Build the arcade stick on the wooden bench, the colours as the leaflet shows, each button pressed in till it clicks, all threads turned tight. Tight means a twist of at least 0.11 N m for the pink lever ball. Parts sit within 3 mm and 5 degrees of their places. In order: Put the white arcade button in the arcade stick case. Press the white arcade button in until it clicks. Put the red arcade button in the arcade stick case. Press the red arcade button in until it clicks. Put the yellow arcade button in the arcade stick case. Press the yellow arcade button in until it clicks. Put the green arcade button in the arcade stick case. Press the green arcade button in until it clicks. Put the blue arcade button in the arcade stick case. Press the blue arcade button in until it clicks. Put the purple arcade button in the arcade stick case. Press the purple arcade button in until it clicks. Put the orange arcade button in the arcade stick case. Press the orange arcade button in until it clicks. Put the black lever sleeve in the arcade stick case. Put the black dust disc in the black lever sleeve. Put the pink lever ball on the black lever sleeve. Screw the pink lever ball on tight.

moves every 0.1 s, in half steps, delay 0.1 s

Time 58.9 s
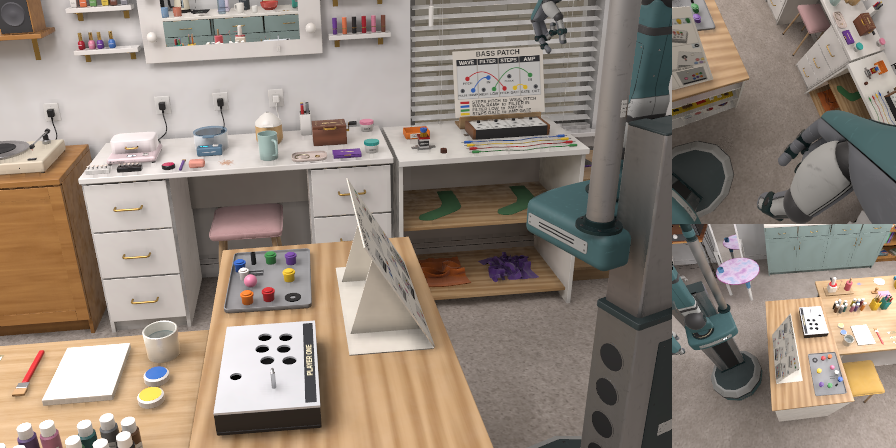C524 R626577685526585454461552576023t515521625i515573625m506544574e654537601

B559500501
B553500501
B545500501
B536500501
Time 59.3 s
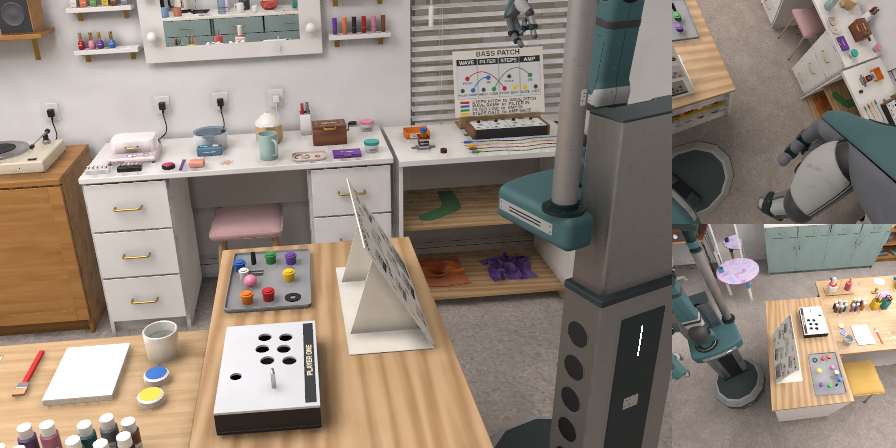C524 R616577707526585454461552576023t515521625i515573625m506544574e643537625

B525500501
B514500500
hold
hold
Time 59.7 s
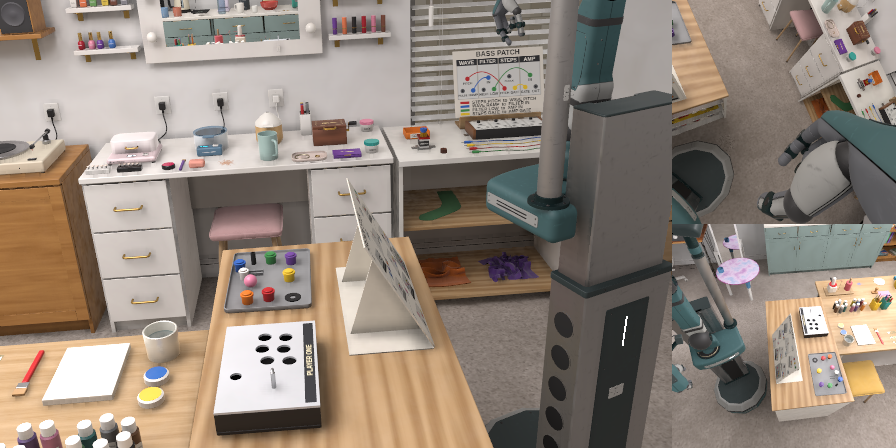C524 R612577715526585454461552576023t515521625i515573625m506544574e638537635

hold
hold
hold
hold
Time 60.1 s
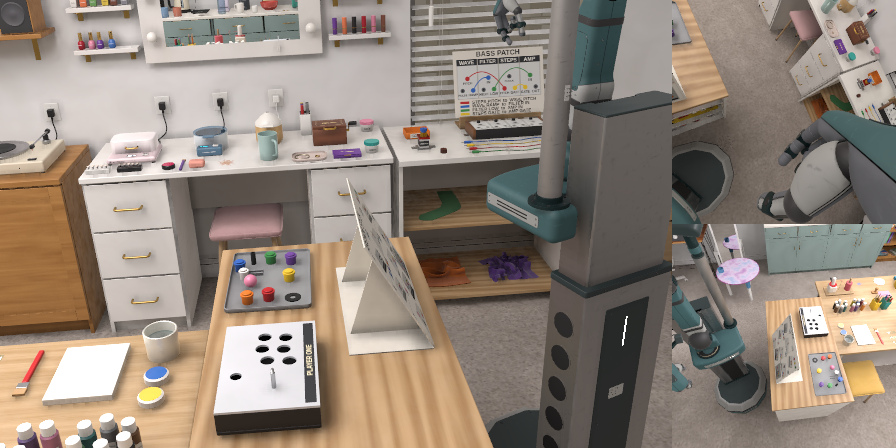C524 R612577715526585454461552576023t515521625i515573625m506544574e638537635

hold
B500500502
B501500508
B502500517
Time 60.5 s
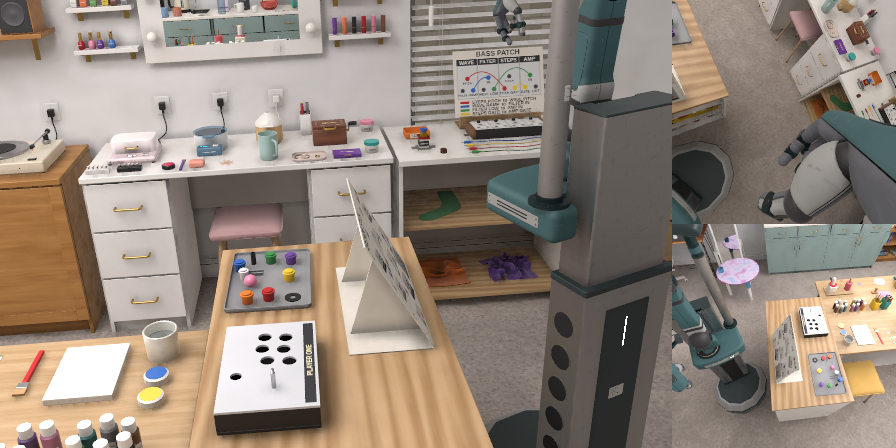C524 R612577715526585455461552576023t515521625i515573625m506544574e638537635

B503500527
B504500537
B505500546
R497500499 B506500553
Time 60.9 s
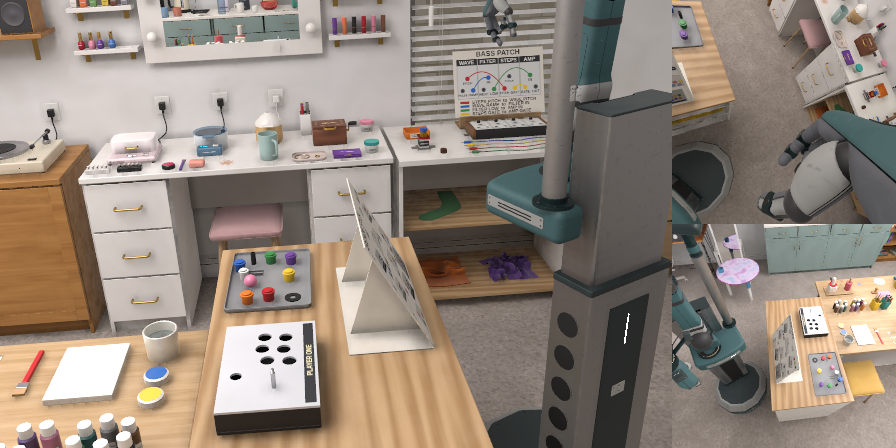C524 R606577713529585457456552573023t515521625i515573625m506544574e637537636

B507500561
B508500568
B508501573
B509501577
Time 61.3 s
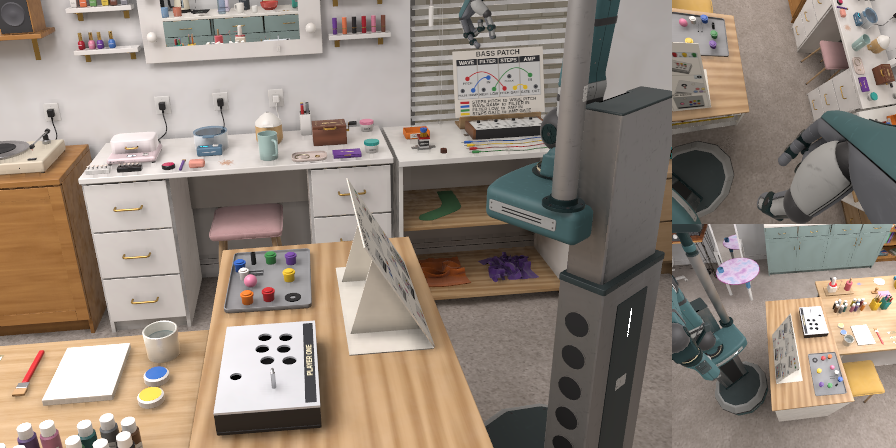C524 R588577707537585463442552562023t515521625i515573625m506544574e636537638

B509501580
B509501582
B509501583
B510501583
